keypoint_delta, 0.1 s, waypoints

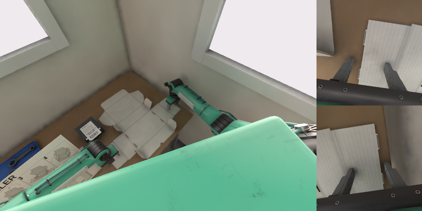R 103 840 551, -2 100 -4, 70 4 71, 65. L -263 840 180, 3 100 4, 70 -5 71, 65. Base. Camera 1654, 0 84 55, 100 0 0

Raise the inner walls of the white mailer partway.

R498500499 L501501501502499503502501503 B499500500
